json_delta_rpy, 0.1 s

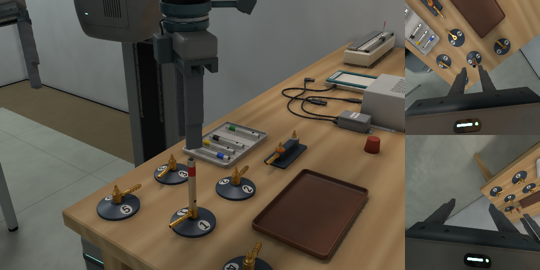R 612 212 208, 26 39 -88, -57 80 19, 104. L 545 566 172, -1 -1 -100, 65 76 -1, 36. Camera 1003 866 446, -76 -46 -45, -51 86 -1

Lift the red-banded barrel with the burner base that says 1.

{"right": {"position": {"x": -8.0, "y": 13.6, "z": -6.4}, "rotation": {"roll": 1.5, "pitch": -2.3, "yaw": 2.8}}, "left": {"position": {"x": 0.0, "y": 0.9, "z": -0.6}, "rotation": {"roll": -0.1, "pitch": -0.2, "yaw": -10.8}}}
